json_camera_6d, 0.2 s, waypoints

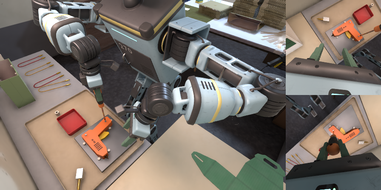R -180 0 668, 0 70 71, 37 66 -66, 32. L -59 139 576, -50 61 61, -1 -71 70, 60. Base. Camera 712, 1 -70 -71
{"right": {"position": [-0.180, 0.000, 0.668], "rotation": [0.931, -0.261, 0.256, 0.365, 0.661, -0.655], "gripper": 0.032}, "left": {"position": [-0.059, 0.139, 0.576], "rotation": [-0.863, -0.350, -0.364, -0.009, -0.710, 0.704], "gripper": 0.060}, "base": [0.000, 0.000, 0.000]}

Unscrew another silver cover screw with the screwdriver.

{"right": {"position": [-0.180, 0.003, 0.672], "rotation": [0.930, -0.262, 0.257, 0.367, 0.661, -0.655], "gripper": 0.001}, "left": {"position": [-0.059, 0.139, 0.576], "rotation": [-0.863, -0.350, -0.364, -0.009, -0.710, 0.704], "gripper": 0.060}, "base": [0.000, 0.000, 0.000]}
